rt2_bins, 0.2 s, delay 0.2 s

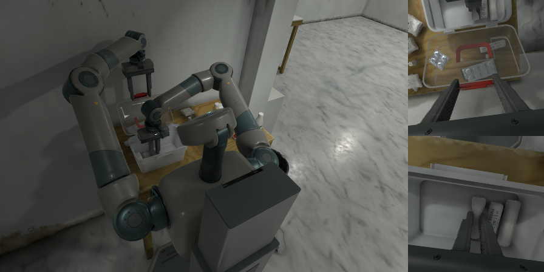R 457 23 25, 0 0 -100, 1 100 0, 14. L 662 0 226, 0 -1 -100, 1 100 -1, 70. Base. Camera -324 303 903, 61 -43 -67, -51 -86 9

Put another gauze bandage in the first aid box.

0 128 128 128 128 128 128 228 128 128 128 128 128 128 117 128 128 128
